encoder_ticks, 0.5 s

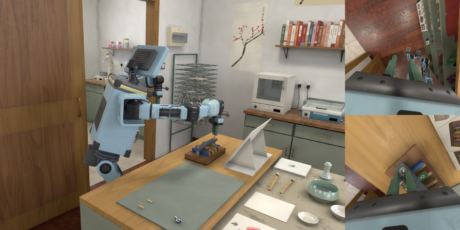R joints 107 18 -87 55 87 -91 30, 633 -166 135, 0 0 -100, 12 -99 0, 17. L joints 123 71 -84 131 105 -101 62, 342 307 240, 0 0 -100, 1 -100 0, 30. Torso joints 462. Base. Camera -266 -1772 742, 32 91 -26, 94 -33 4
3269,2252,1062,2672,3038,1012,2389,17,3444,2859,1088,3544,3247,901,2757,30,462,0,0,2048

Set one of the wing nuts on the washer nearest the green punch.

3265,2256,1062,2677,3035,1016,2387,10,3444,2859,1088,3544,3247,901,2757,30,462,0,0,2048
